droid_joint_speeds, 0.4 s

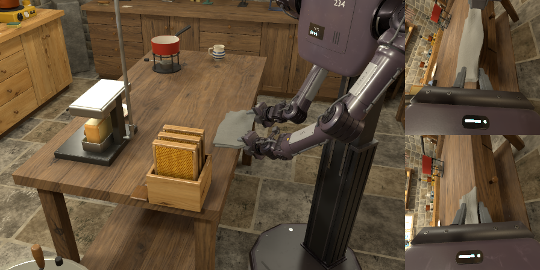R joints -47 -8 0 84 68 -8 -61, 40 -432 846, 3 -88 -46, -41 41 -82, 29. L joints 34 -3 -121 57 12 11 -20, 211 -264 847, -7 -91 -42, -41 41 -82, 29. Torso joints 928. Camera 1003 752 1681, -43 -73 -53, -86 51 0

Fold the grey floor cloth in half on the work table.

[-0.32, 0.03, -0.10, 0.18, -0.13, 0.14, 0.22, 0.59, 0.01, 0.23, -0.03, 0.43, 0.11, -0.36, -0.12, 0.59, 0.000]
